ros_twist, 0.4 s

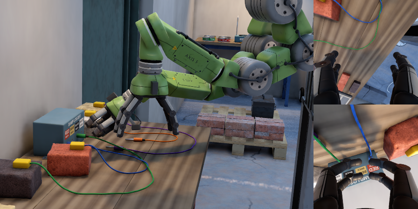R 597 147 76, 72 17 -67, 3 96 28, 13, tips 19 -15 130, 18 14 130, -18 14 131, -18 -14 130. L 383 365 166, 2 -1 -100, -88 -47 -2, 126, tips 18 74 147, 18 -74 147, -18 -74 147, -18 74 147. Base. Camera 167 1551 516, 16 -96 -23, -98 -17 4

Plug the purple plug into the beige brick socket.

right_twist: {linear: {x: -0.161, y: -0.143, z: -0.011}, angular: {x: -0.54, y: 0.16, z: -0.10}}
right_gripper: {position: 0.014}
right_thumb: {thumb_x: 0.000, thumb_y: 0.000, thumb_z: 0.000}
right_index: {index_x: 0.000, index_y: 0.000, index_z: 0.000}
right_middle: {middle_x: 0.000, middle_y: 0.000, middle_z: 0.000}
right_ring: {ring_x: 0.000, ring_y: 0.000, ring_z: 0.000}
left_twist: {linear: {x: 0.000, y: 0.000, z: 0.000}, angular: {x: 0.00, y: 0.00, z: 0.00}}
left_gripper: {position: 0.126}
left_thumb: {thumb_x: 0.000, thumb_y: 0.000, thumb_z: 0.000}
left_index: {index_x: 0.000, index_y: 0.000, index_z: 0.000}
left_middle: {middle_x: 0.000, middle_y: 0.000, middle_z: 0.000}
left_ring: {ring_x: 0.000, ring_y: 0.000, ring_z: 0.000}
cmd_vel: {linear: {x: -0.002, y: 0.000}, angular: {z: 0.003}}
